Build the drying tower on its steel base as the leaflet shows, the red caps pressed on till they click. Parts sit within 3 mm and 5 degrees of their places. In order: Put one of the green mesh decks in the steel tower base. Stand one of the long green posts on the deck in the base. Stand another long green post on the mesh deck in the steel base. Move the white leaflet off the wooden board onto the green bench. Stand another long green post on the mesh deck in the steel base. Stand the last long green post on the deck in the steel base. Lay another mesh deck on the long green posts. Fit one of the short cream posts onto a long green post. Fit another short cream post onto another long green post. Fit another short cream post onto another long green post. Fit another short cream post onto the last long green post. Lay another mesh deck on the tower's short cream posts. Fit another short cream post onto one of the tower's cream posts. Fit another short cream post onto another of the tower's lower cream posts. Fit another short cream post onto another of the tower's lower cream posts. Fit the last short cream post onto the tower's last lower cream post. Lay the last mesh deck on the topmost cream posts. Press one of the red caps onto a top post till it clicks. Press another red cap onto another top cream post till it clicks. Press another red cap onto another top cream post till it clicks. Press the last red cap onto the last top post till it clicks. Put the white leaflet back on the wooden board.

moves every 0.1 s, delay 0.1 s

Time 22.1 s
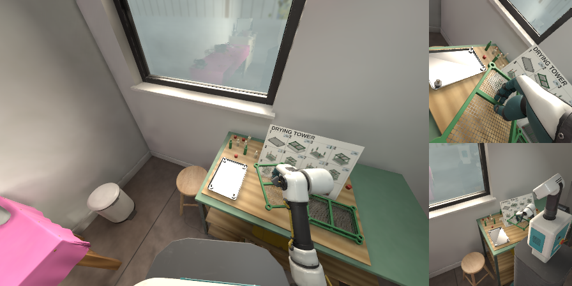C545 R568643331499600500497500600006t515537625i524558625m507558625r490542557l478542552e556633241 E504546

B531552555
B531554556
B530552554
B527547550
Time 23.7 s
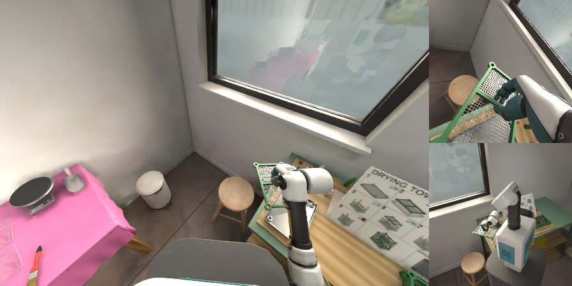C546 R570643330500600500497500600006t515537625i524558625m507558625r490542557l478542552e560633238 E504546

hold
hold
R502502497500504500500
R507506494500508500500
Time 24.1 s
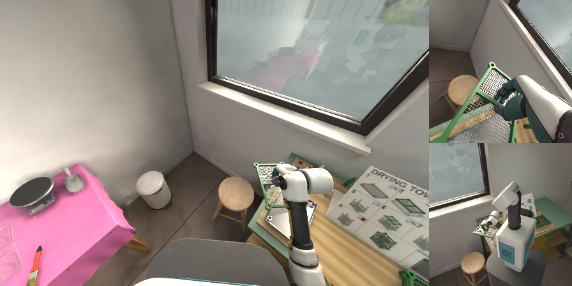C546 R570643330500600500497500600006t515537625i524558625m507558625r490542557l478542552e560633238 E504546

R513511490500513500500
R517515487500516500500
R519517485500519499500
R520517485500519499500
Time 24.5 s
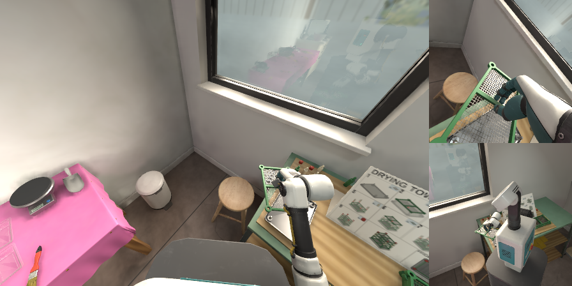C546 R575647326499600500513500599006t515537625i524558625m507558625r490542557l478542552e562633231 E504546

R519517486500519499500
R520518485500519499500
R520519485500519500500t501508498
R520520485500519500500
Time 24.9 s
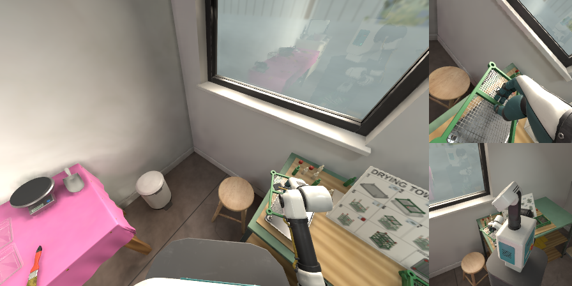C546 R583655320500600500539500592006t515537625i524558625m507558625r490542557l478542552e564632223 E504546

R519521486500519499500
R517521487500517499500
R512519490500513499500
R508515494500509499500
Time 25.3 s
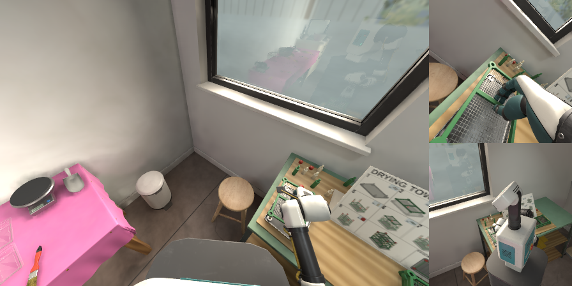C546 R591664314500600500561500579006t515537625i524558625m507558625r490542557l478542552e565630217 E504546

R503509498
hold
hold
hold
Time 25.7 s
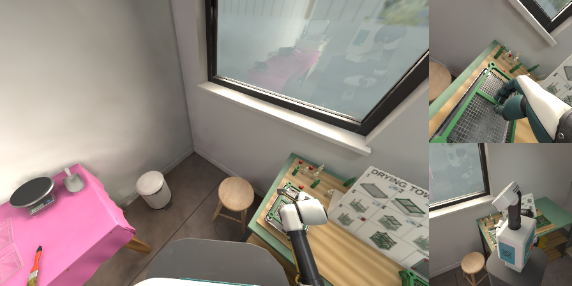C546 R594669313500600500567500574006t515537625i524558625m507558625r490542557l478542552e564630216 E504546

R499498500
hold
R499499500
R500500499498500501500
R501501498497500501500
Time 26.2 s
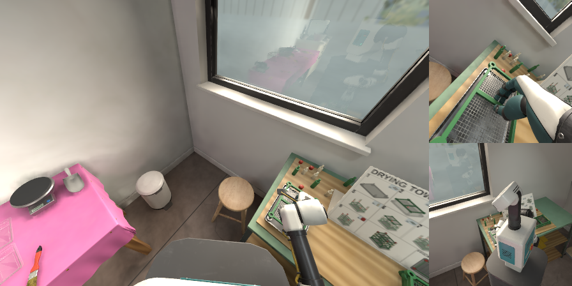C546 R594669313500600500567500574006t515537625i524558625m507558625r490542557l478542552e564630215 E504546

R501500499497500501500
R501500499
R500499500498500500500
hold
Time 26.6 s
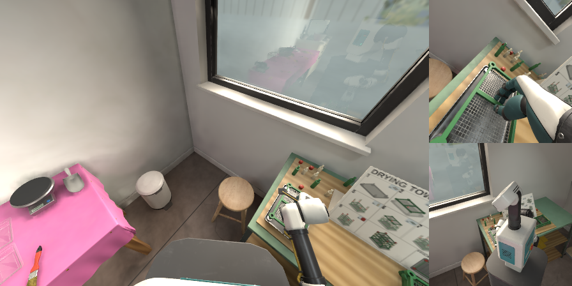C546 R594669312499600496567503574006t515537625i524558625m507558625r490542557l478542552e566630216 E504546

hold
R499499500
hold
hold
R499500501
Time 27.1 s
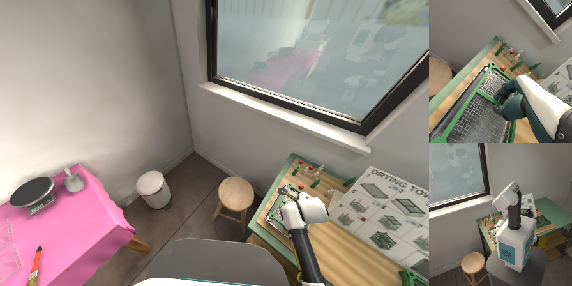C546 R594669311499600495567504574006t515537625i524558625m507558625r490542557l478542552e566630217 E504546

R499502501501501499500
R499503501
R499504500500500500500
R499504500
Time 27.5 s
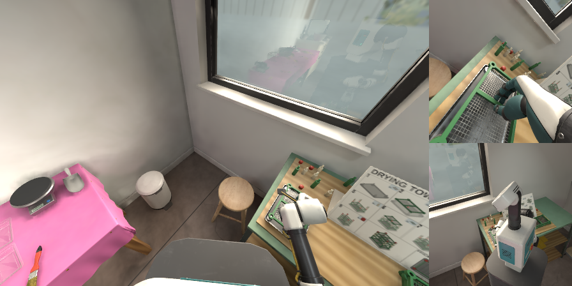C546 R594671312500600496568503573006t515537625i524558625m507558625r490542557l478542552e565630216 E504546

R499505500t502508497i499497499
R499505501
R499505501
R499504501
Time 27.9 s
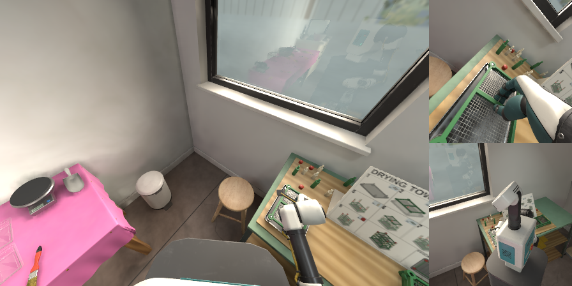C546 R594673312499600496568504574006t515537624i524558625m507558625r490542557l478542552e565630216 E504546

R499504500
R499504500
R499505500
R499504500
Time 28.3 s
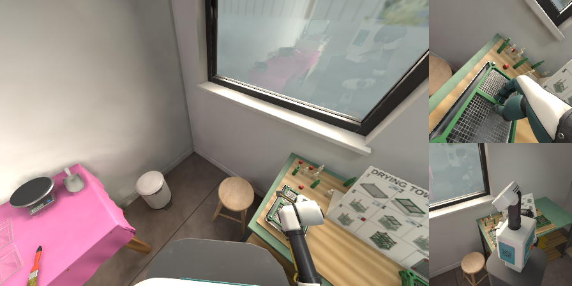C546 R594676312499600496568504574006t515537624i524558625m507558625r490542557l478542552e564631216 E504546

R499502500
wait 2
Rt500504499i500499500m500498499
R499498500t500499500i500499500m500499500
Rt500498500i500502500m500502500
